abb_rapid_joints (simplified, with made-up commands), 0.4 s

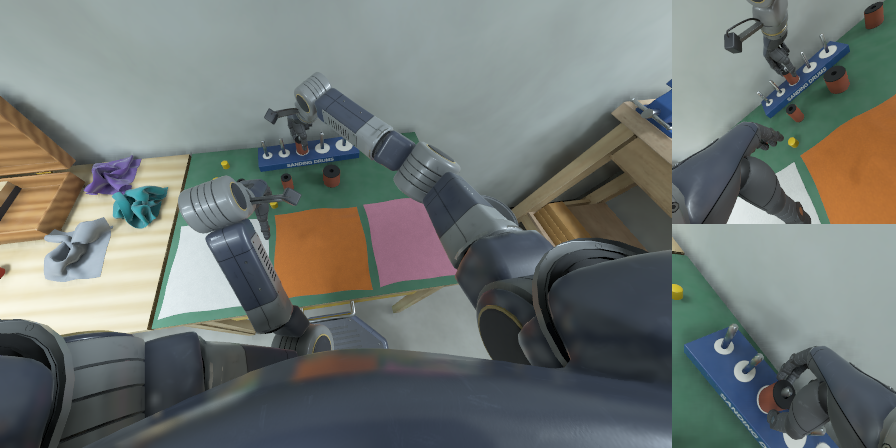R joints -1 72 -60 41 44 -58 19, 699 20 891, 0 0 -100, 94 34 0, 40, tips 15 18 124, 24 72 125, 6 74 125, -10 43 56, -22 41 51. L joints -75 34 65 127 -32 -98 -14, 411 118 925, 0 0 -100, -100 0 0, 96, tips 15 12 123, 21 -106 124, 4 -106 125, -13 -107 122, -28 -104 102. Torso joints 551. Base. Head -8 61. Camera 99 -10 1395, 48 -7 -87, -14 -99 0
T_ROB_R: MoveAbsJ [-1.5,71.8,-60.4,40.6,44.1,-58.5,19.3], v10, fine, tool0;
T_ROB_R: g_MoveTo 40.5;
T_ROB_R: Set_thumb [14.5,17.5,124.3];
T_ROB_R: Set_index [23.8,72.5,125.2];
T_ROB_R: Set_middle [5.8,73.6,125.2];
T_ROB_R: Set_ring [-10.0,42.9,55.9];
T_ROB_R: Set_little [-21.9,41.4,51.1];
T_ROB_L: MoveAbsJ [-75.4,33.6,65.4,127.0,-32.4,-97.6,-13.9], v10, fine, tool0;
T_ROB_L: g_MoveTo 96.0;
T_ROB_L: Set_thumb [15.0,12.0,123.1];
T_ROB_L: Set_index [21.1,-105.7,124.2];
T_ROB_L: Set_middle [4.0,-106.2,125.3];
T_ROB_L: Set_ring [-12.6,-106.9,121.5];
T_ROB_L: Set_little [-28.2,-104.4,102.2];
Set_torso [551.3];
Set_base [0.0,0.0,0.0];
Set_head [-8.2,60.7];

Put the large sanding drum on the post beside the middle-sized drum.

T_ROB_R: g_MoveTo 56.7;
T_ROB_R: Set_thumb [14.6,10.0,124.2];
T_ROB_R: Set_index [23.7,82.2,125.2];
T_ROB_R: Set_middle [5.7,82.3,125.1];
T_ROB_R: Set_ring [-10.0,40.4,63.6];
T_ROB_R: Set_little [-21.1,39.7,57.0];
Set_base [-0.2,0.1,0.0];
